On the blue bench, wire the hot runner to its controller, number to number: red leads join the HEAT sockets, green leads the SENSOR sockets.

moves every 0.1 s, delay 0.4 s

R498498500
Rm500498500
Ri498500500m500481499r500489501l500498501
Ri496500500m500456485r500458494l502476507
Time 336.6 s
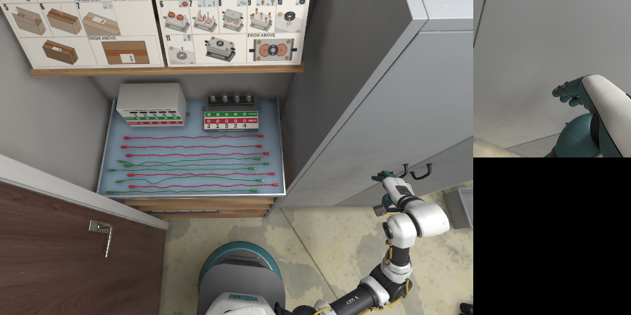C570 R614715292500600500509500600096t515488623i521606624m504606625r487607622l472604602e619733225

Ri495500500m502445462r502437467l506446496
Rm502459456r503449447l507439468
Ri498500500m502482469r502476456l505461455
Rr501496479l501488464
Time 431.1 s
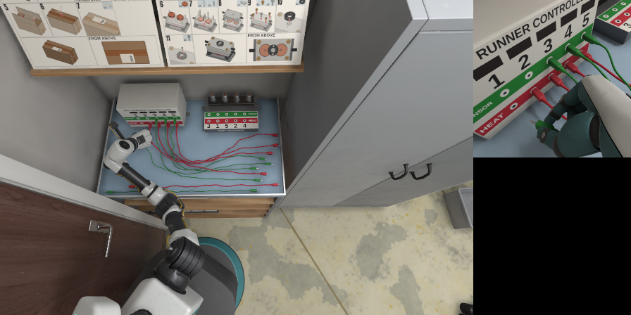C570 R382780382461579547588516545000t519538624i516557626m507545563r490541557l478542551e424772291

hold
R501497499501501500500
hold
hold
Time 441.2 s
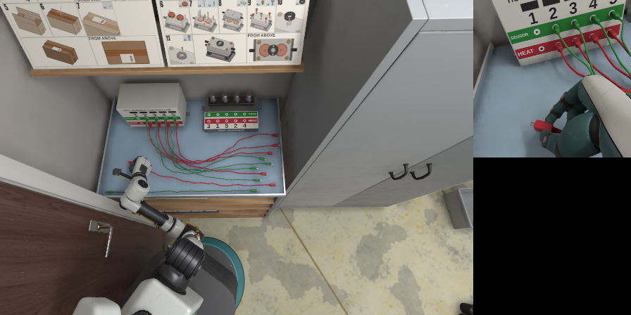C570 R375784347436570531548505588001t515536623i516558624m506545563r490542556l478541551e445793261

R500501541498530501500
R499502538498528501500
R499503534499525501500
R500503529499522500500
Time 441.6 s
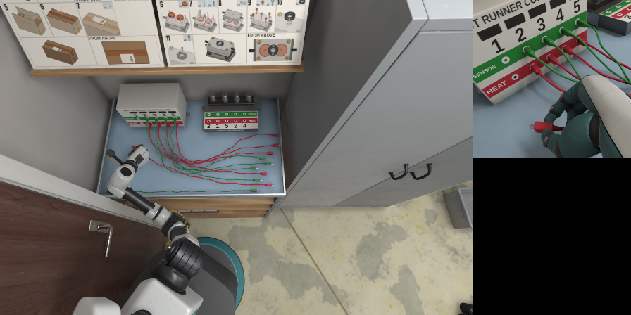C570 R376784365454570555581508559000t513537623i516558624m506545563r490543556l478542551e430786272

R500503523499518500500
R500502516499512501500
R500502509500506501500t507523491i505476489
R501501503500502500500t506518493i504480492
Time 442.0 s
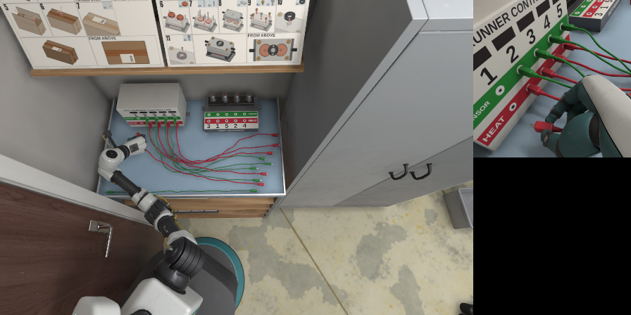C570 R376786382476570567597510524000t514536623i516558624m506545563r490543556l478542551e415772284

R501499499t505510497i502488496m500501499
Rt504508497i501490496
Ri498489496
hold
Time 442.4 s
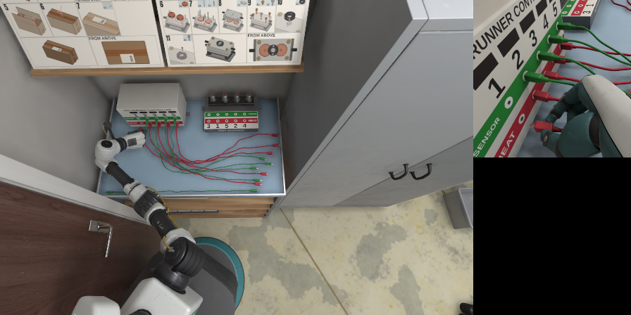C570 R376787388486571569599511509000t515536623i516558624m506545563r490543556l478542551e408760291

Rt502509497m500499501
hold
R502497497
hold
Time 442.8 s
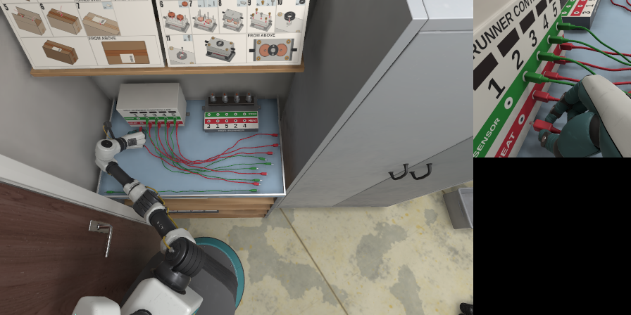C570 R376787388486571569599510509002t517535623i516559625m506546562r490543556l478542551e408759291

hold
hold
R499498504502498495500
R499499509504496490500t500509497
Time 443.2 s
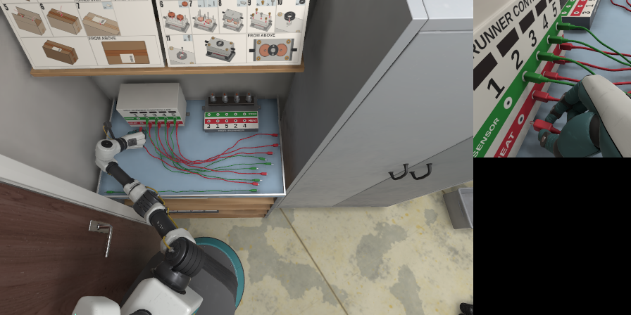C570 R377787388486571569599510509001t517535623i516559625m506545563r490543556l478542551e408759291

R499499509504497491500
R500498506
R500497505
R501497504
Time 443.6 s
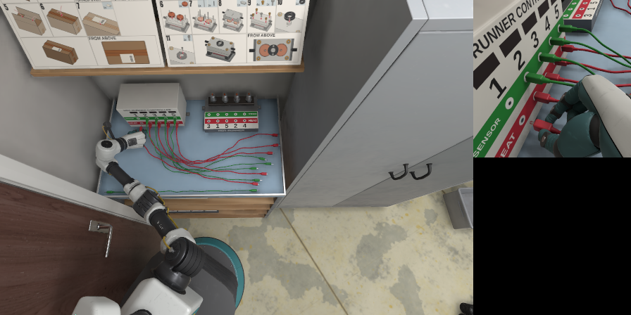C570 R377787389488571570599506511001t517535623i516559625m506545563r490543556l478542551e408759291

Rt502510497i502488495
Rt503513496i503485494
R500499501t503516495i503482493
Rt504519494i504480492
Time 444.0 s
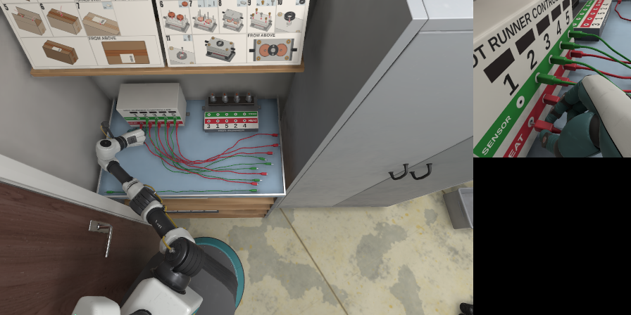C570 R376787392491570571599500513001t515535623i516559625m506545563r490543556l478542551e406755293

Rt504521492i504478490
Rt505524489i504473486
R499498501t506527487i501469483
R498498501t507528487i504469483
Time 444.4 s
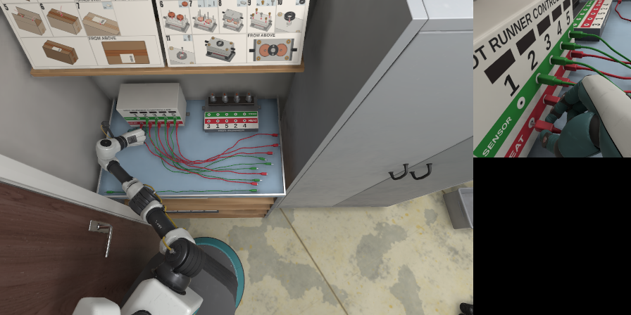C570 R377788392491570571599500513001t515536623i516558625m506545563r490543556l478542551e405754293

R499497502
R499497502t507528486
R499498503t507529486i506470484
R499499504
